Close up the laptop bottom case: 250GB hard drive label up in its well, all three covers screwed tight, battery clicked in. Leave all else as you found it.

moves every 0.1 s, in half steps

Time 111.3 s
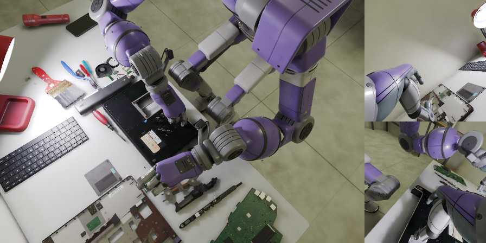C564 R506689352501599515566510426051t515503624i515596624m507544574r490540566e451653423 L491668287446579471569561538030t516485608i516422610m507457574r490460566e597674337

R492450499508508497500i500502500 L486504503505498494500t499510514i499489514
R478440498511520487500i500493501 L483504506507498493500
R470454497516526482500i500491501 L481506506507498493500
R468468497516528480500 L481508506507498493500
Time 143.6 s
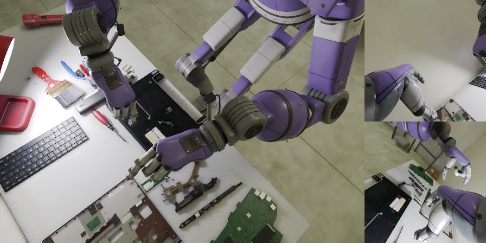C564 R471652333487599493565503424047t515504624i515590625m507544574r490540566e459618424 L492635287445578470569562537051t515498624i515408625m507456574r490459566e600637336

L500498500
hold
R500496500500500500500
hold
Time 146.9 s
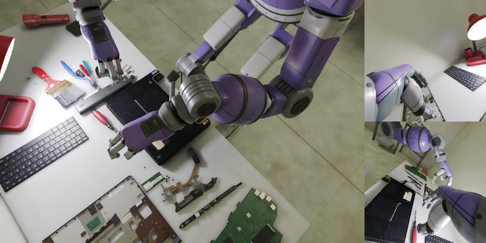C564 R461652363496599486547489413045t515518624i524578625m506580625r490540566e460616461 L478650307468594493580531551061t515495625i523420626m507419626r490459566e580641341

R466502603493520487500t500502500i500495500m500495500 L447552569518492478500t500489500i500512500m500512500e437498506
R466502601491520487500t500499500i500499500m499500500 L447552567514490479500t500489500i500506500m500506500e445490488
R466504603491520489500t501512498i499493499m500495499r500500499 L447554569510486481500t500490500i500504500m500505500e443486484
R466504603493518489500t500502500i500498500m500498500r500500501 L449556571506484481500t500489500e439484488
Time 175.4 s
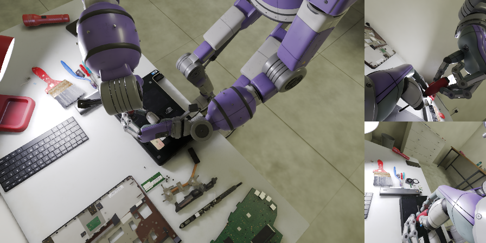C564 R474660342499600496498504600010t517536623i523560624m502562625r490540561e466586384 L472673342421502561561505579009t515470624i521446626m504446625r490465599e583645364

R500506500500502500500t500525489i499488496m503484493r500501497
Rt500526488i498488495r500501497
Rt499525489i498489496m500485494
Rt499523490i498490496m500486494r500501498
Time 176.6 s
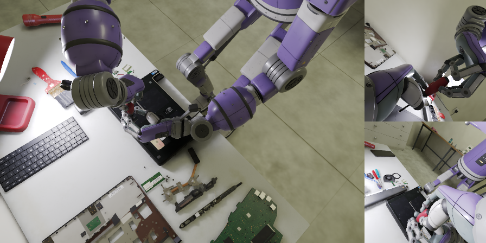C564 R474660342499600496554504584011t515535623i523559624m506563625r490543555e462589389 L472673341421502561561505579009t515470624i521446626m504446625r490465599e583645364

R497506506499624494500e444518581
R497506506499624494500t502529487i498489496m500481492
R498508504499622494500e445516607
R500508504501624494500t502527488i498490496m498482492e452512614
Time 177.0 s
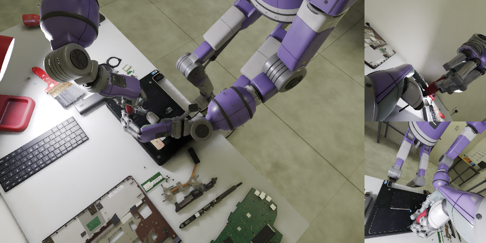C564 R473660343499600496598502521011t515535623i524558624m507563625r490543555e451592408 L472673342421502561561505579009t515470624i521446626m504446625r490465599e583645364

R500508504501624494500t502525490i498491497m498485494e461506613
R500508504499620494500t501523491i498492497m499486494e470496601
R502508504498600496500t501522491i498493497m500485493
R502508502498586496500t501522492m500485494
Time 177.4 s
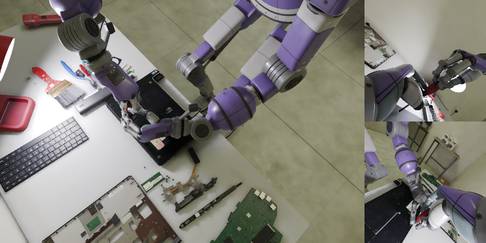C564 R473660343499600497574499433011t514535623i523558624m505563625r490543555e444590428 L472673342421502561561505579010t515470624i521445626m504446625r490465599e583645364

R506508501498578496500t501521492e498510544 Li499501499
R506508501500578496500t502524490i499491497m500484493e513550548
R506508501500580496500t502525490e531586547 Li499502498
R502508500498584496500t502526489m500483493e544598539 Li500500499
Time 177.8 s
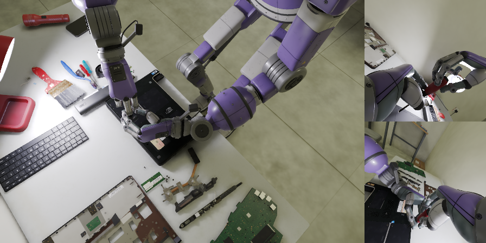C564 R474660342499600497533497406011t515535623i523558624m505563625r490543555e446598437 L472673342421502561561505579009t515470624i521446625m504446625r490465599e583645364

R500508498498598496500e550596519 Li500499501
R500508498500610496500e555588489
R498508496500620496500t502525490m500484493e564582460
R498508496500622498500e573576437
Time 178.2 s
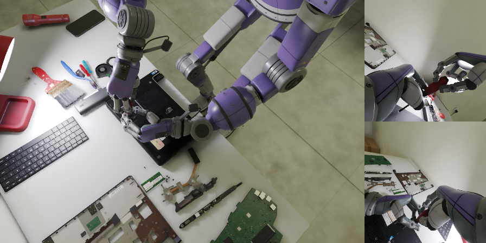C564 R474660342501600496452497412011t515535623i524558624m505563625r490543555e458617436 L472673342421502561561505579009t515470624i520445626m504446625r490465599e583645364

R498508496500622498500t501524490i498492497e578566419
R498506498500622496500t501523491e581554410 Li501501500
R500506500500582498500 Li501500500
R502506500502536500500t501522491m500485494
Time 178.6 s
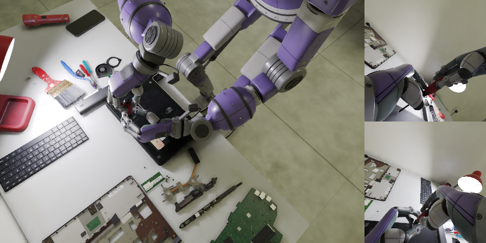C564 R474660341501600495405499467011t514535623i523558624m505563625r490543555e472627420 L472673342421502561561505579010t515470624i521445626m504446625r490465599e583645364

R502506502502510502500
R500506502
hold
R500500500
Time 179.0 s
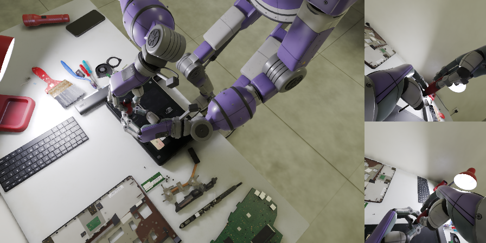C564 R474660341499600496403498476011t514535623i523558624m506563625r490543555e473628419 L472673342421502561561505579010t515470624i521445626m504446625r490465599e583645364

hold
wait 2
Rt501521492i499493497m500485494
R500504500t500510497i499496499m500493498
R500508500500498500500t500499500i499500500m499500500
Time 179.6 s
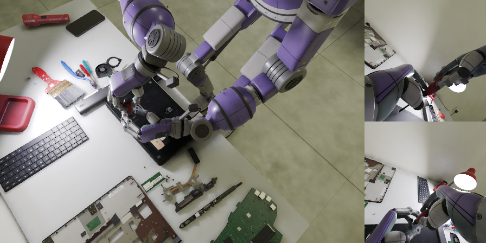C564 R474660341499600496403498475012t514534624i523559624m506564625r490543555e473627419 L472673342421502561561505579010t515470624i521445626m504446625r490465599e583645364

Ri500501500m500501500
R500506500500498500500t500499500i500502500m500502500
R500502500500498500500t500499500i500503500m500502500
R500500502500490500500t500497500i500504500m500503500
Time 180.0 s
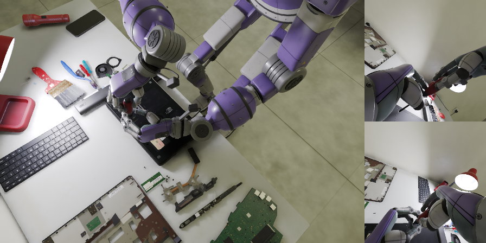C564 R474661341499600496403498474016t514532624i523561624m505566625r490543555e473628419 L472673341421502561561505579010t515470624i521445626m504446625r490465599e583645364

R498498504500452502500t500489500i500510501m500509500r500498504
R495496506500410502500i501509501m501507500r500499505e434464574
R495494510502386504500t501492501i501507501m501504500r500499505
R497494510500380504500i500504501r500499506e423430583
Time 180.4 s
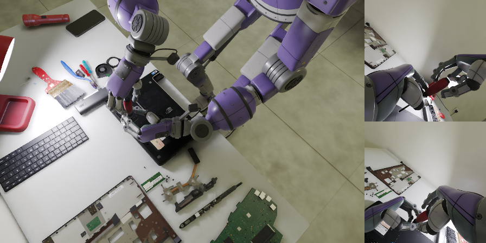C564 R473660342499600497439497421036t515521624i524571625m506573625r490541561e462621432 L472673342421502561561505579010t515470624i521445626m504446625r490465599e583645364

R499496506500382502500i500502500r500499505e431422563
R498496504500382502500r500499504
R498496502500394502500r500500502e451420511
R496496500498408500500
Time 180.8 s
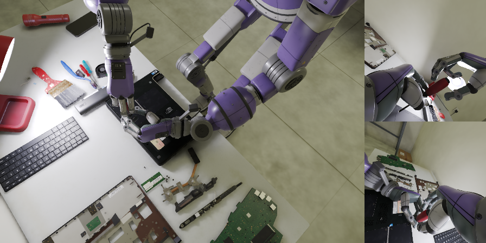C564 R474660343499600497516497401037t515521625i524572625m506573625r490540566e450605440 L472673342421502561561505579010t515470624i521445626m504446625r490465599e583645364

R496498500500416500500
R496498498500418502500
R498498496500416502500
R498498498500412502500
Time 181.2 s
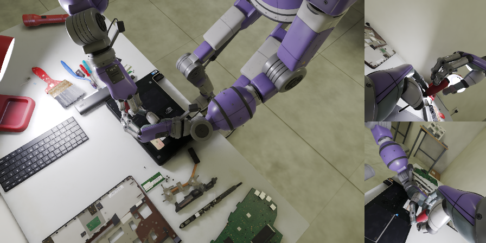C564 R473660343499600497570499428037t515521625i524572625m506573625r490540566e446597433 L472673342421502561561505579010t515470624i521445626m504446625r490465599e583645364

R498498498500402502500
R500498498502388504500e520494402
R502498496502378504500
R500498496502376504500
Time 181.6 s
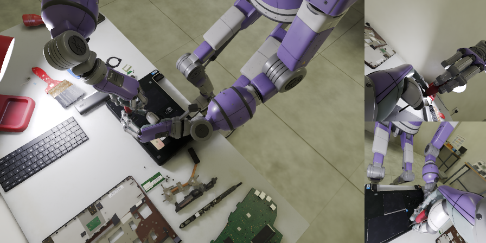C564 R473660343499600496600500490037t515521625i524572625m506573625r490540566e450597415 L472673341421502561561505579010t515470624i521445626m504446625r490465599e583645364

R500500498502378504500e546474386
R500500500501378506500
R500498500501378508500e549468412
R500500498501378508500
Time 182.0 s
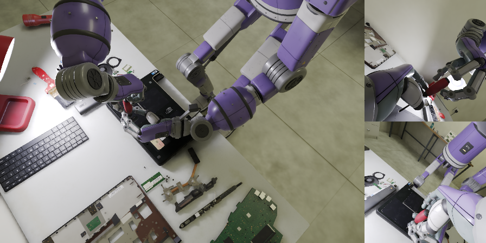C564 R473660343501600495562503579037t515521625i524572625m506573625r490540566e459592394 L472673342421502561561505579010t515470624i521445626m504446625r490465599e583645364

R498498498501380508500
R500500500501388508500e523478466
R498500500501426506500
R498500500502462504500
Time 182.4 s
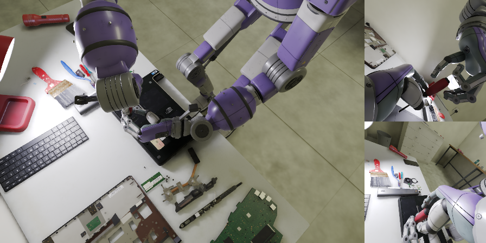C564 R473660342500600496500504600037t515521625i524572625m506573625r490540566e465587386 L472673342421502561561505579010t515470624i521445626m504446625r490465599e583645364

hold
hold
Rt500502500m500499500
R500500496t500507500i500495500m500494500
R498500496t500512500i500489500m500488500
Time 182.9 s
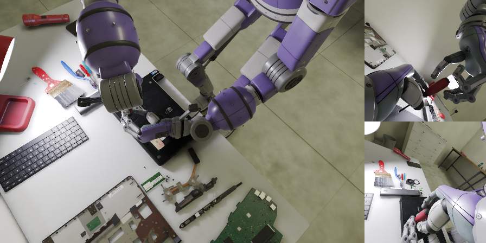C564 R473660342499600496497504600033t515523625i524571625m506571625r490540566e465587386 L472673342421502561561505579010t515470624i521445626m504446625r490465599e583645364

R498500496t500506500i500489500m500489500
R498500496500502500500t500505500i500495500m500494500
Rt500507498i499498499m500497498
R498502500t502524491i498491497m499491495r500500498 Li499501499
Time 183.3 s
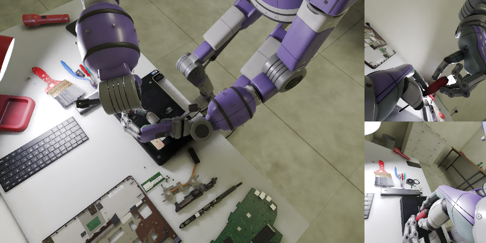C564 R473660342500600496498504600017t515530625i524563625m506562626r490540566e466587385 L472673341421502561561505579010t515470624i521445626m504446625r490465599e583645364

Rt504536483i497484494m499483492r500500497 Li499502499
R500504500500502500500t505536482i497482493m499482491
Rt505536482i497480492m499480490r500500497 Li500501500
R500504500t504534483m499480491r500500497
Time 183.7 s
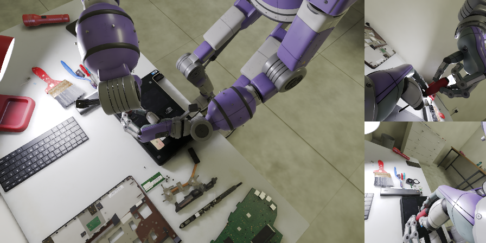C564 R473660342499600496499504600013t515534624i523563625m505562625r490540562e466587385 L472673342421502561561505579009t515470624i521446625m504446625r490465599e583645364

R500506500t504532485i498481493m500482492 Li501500500
R500506500500502500500t503530487i499483494m501484493r500500497 Li501500500
Rt502527488i499485494m500486493
Rt502524490i498487495m499487494r500501497 Li500501500
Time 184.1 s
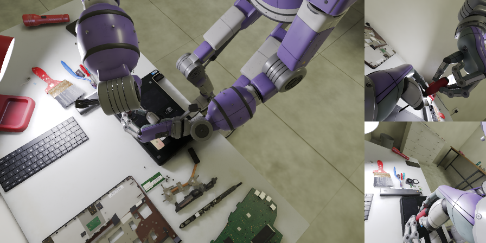C564 R473660342499600497499503600013t515534624i524562625m507562625r490540559e466588385 L472673342421502561561505579010t515470624i522445625m504446625r490465599e583645364

Rt501521492i497489496m499489495
Rt502520493i498490497 Li499502500
Rr500501499 Li499503499
R500506500498508500500t502522492 Li499503499
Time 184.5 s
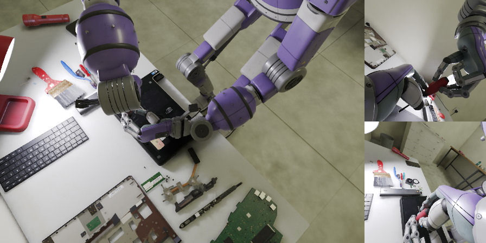C564 R473660342499600497499503600014t515533624i524562625m506562625r490541557e466588385 L472673341421502561561505579010t515470624i521445626m504446625r490465599e583645364

R500506500498550498500t502523491i498489496m500488495r500501499
R498506502498594496500t502524491i498488496r500501499e486518519
R498506502500616496500t503526490m499487495 Li500501498
R498508502500624496500t503527489i497488496m499486494 Li500500499
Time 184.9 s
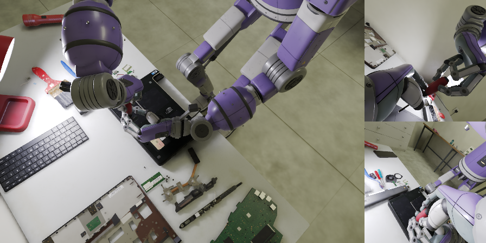C564 R473660342499600496553504585013t515533624i524561625m506562625r490543556e463590389 L472673342421502561561505579009t515470624i520447625m504446625r490465599e583645364

R500508502499624494500t503526489i497488496e448524575 Li501498499
R500508504499626494500m500487495e440520596 Li501497501
R498506502499622494500e445520607 Li501498502
R500508502499624494500 Li500500501
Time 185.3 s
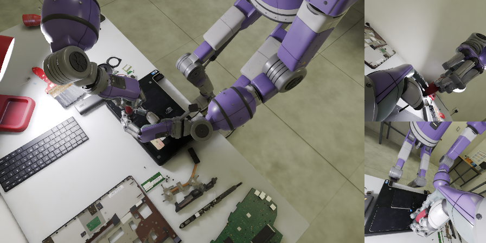C564 R473660342499600497599502512014t515533624i523562625m506562625r490543555e452594407 L472673342421502561561505579010t515470624i521444625m504446625r490465599e583645364

R500508504498624496500
R500508504498622496500e471504612
R500508504499608494500t503524490m499487494e479492588
R502508504499596494500e487496567
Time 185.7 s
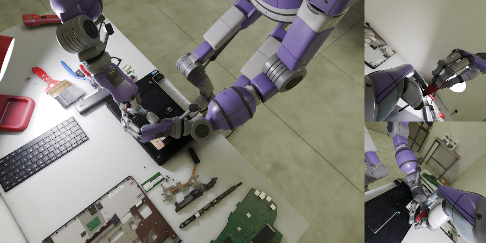C564 R473660342499600497574499433014t515533624i523562625m507562625r490543555e446595428 L472672342421502561561505579010t515470624i521445625m504446625r490465599e583645364

R504508504498590496500e504526559
R506508503498588496500e527568555
R504508500498588496500t503527489m499487494e550600545
R500508500498596498500e571616531
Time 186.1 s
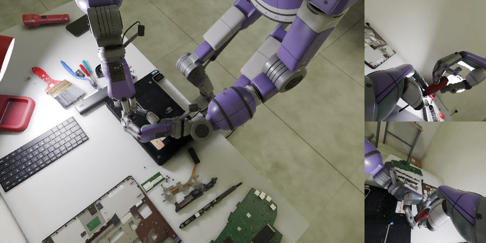C564 R474660342500600497527497404013t515533624i523561625m506562625r490543555e450606439 L472673342421502561561505579010t515470624i521445625m504446625r490465599e583645364

R498508502500612498500e580608506
R498508502500622496500t503527489i498486495m500486494
R498506500500626496500
R500506498500626498500
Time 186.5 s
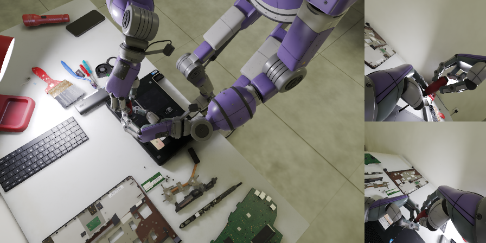C564 R474660342501600496449497414013t515533624i523561625m505561624r490543555e467626435 L472673342421502561561505579010t515470624i521445625m504446625r490465599e583645364

R500508498500624498500e585548410
R504506500500600498500e560522422 Li500501500
R502506502502550500500
hold
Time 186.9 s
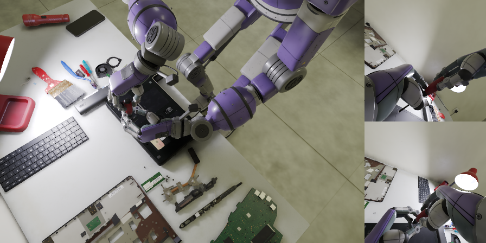C564 R474660342500600495403499475013t515533624i523561625m506561625r490543555e479632421 L472673341421502561561505579010t515470624i521445625m504446625r490465599e583645364

Rt503526489i498487495m500487494
hold
R500500500500500500500 Li499501499
hold
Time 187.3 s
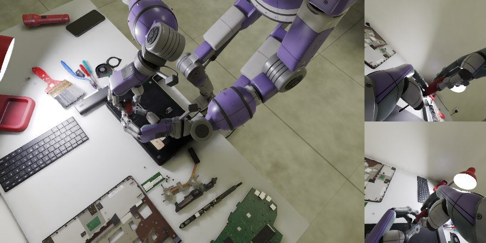C564 R474660342500600495403499475013t515533624i523561625m506561625r490543555e479632421 L472673342421502561561505579009t515470624i521446625m504446625r490465599e583645364

hold
Li500500501
R500502500t502516495i499492498m500492497 Li501499501
R500504500t500503500i500499500m500499500
R500506500502498500500t500499500i500501500m500501500
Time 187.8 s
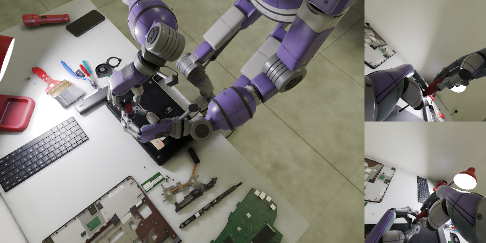C564 R474660342500600495403498475016t515531624i524562625m506562625r490543555e479632421 L472673342421502561561505579010t515470624i521445626m504446625r490465599e583645364

Rt500499500i500501500m500501500
R500506500500498500500t500499500i500502500m500502500
R500502500500498500500t500498500i500503500m500503500
R500500500500480500500t500492500i500508500m500508500r500499503 Li500501500
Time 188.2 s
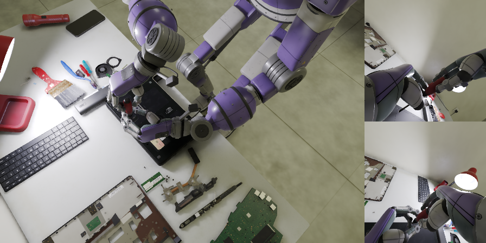C564 R474661342500600496404499472021t514529624i524565625m506565625r490543556e479632422 L472673341421502561561505579010t515470624i521445626m504446625r490465599e583645364

R498496502500438502500t500491500i500509500m500508500r500499505
R497494506500402504500i500506500r500499506e426464579
R499494506500384504500r500499506
R499494506502378504500i500501500m500501500r500499505
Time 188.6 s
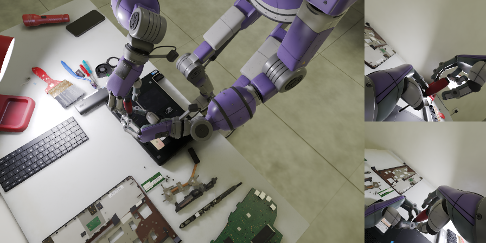C564 R474660343499600497445497417036t514521624i524572625m506572625r490541563e467626435 L472673342421502561561505579009t515470624i521446626m504446625r490465599e583645364

R500496504500376504500t501500500r500499504e422420554
R498498502500382502500
R496498500500394500500
R498496498498402500500e456432481
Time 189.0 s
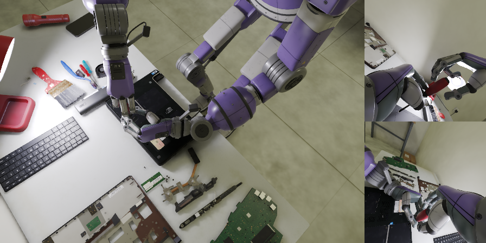C564 R473660343499600497524498403037t515521624i524573625m506573625r490540566e453610441 L472673342421502561561505579009t515470624i521446626m504446625r490465599e583645364

R498498500498406500500
R496498500500410502500
R498498498500404502500
R500498496502394502500
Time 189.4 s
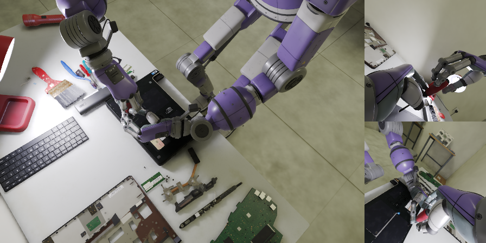C564 R473660343499600496574498433037t515521624i524573625m506573625r490540566e449603432 L472673342421502561561505579009t515470624i521446626m504446625r490465599e583645364

R500498498502382504500
R502498498502380504500
R502498498502376504500e534474381
R502500498502380504500e540462385
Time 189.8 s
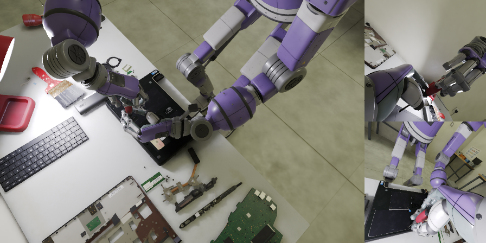C564 R473660343500600495597501524037t515521624i524573625m506573625r490540566e454599409 L472673341421502561561505579009t515470624i521446626m504446625r490465599e583645364

R500500498501380506500
R500498498501378506500
R502498500503380508500e541474430
R502498500503378508500
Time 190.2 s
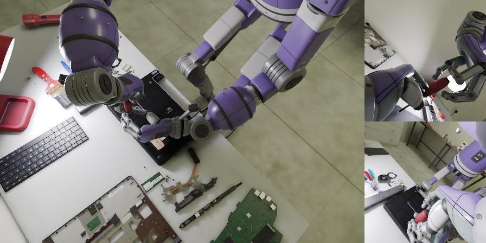C564 R473660343500600495543504590037t515521624i524573625m506573625r490540566e462593391 L472673341421502561561505579009t515470624i521446626m504446625r490465599e583645364

R500498498501388506500e520468464
R500500498502426504500
R500500500502464504500e503480488
R500500500502486502500
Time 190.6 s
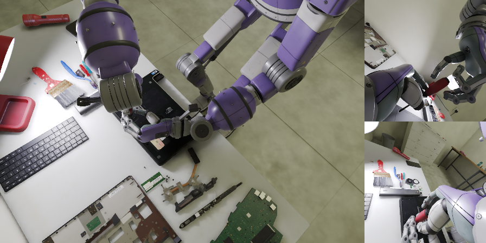C564 R473660343500600496498504600037t515521624i524573625m506573625r490540566e465588386 L472673342421502561561505579009t515470624i521446626m504446625r490465599e583645364

hold
hold
R500500498t500503500i500498500m500497500
R501500494500502500500t500509500i500492500m500492500
R499500494t500512500i500489500m500488500
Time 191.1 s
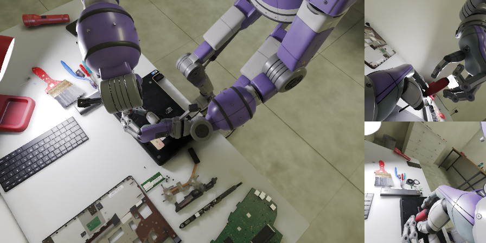C564 R473660342499600496497504600030t515524624i524570625m506569625r490540566e466587385 L472673342421502561561505579009t515470624i521446626m504446625r490465599e583645364

R498502496t500502500i500497500m500499500
R498502498500502500500t501511497i499495499m500495498r500500499
R500502498t502523491i498490496m500490495r500500497 Li499500499
R500502500t504535483i497483494m499482492 Li499499499
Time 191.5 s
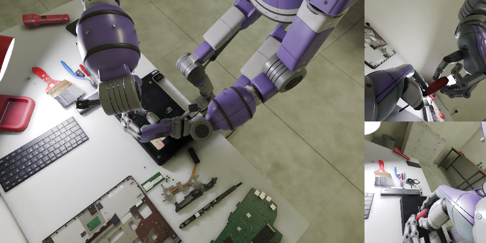C564 R473660341500600497498503600015t516534623i523564625m506563624r490541565e466588385 L472673341421502561561505579009t515470624i521446626m504446625r490465599e583645364

R500504500t503529487i498485494m499485493r500500497 Li499498499
R500504500498502500500i498484494m499484493r500500497 Li500499500
R500504500 Li501501500
R500504500500502500500t504532484i497482493m500484492r500500497
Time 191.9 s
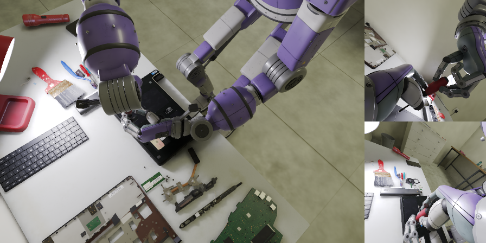C564 R473660341499600496499504600013t515535623i523563624m505562624r490541561e466588385 L472673342421502561561505579010t515470624i520444625m504446625r490465599e583645364

R500506500t505535481i497480492m500482491 Li500501500
Rr500501497 Li500501500
Li500503500
Rr500501498 Li500505500
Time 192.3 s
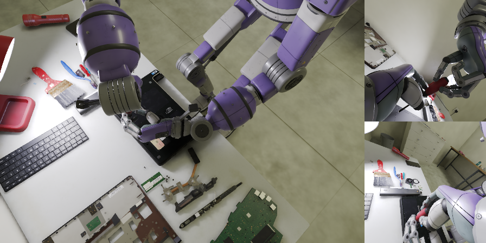C564 R473660341499600497499503600012t516535622i524563624m506562624r490541558e466588385 L472673342421502561561505579010t515470624i521445625m504446625r490465599e583645364

hold
R500506498498508500500t504534482r500501499 Li499504499
R498506498498550498500 Li499502498
R496506500498596498500 Li499496500
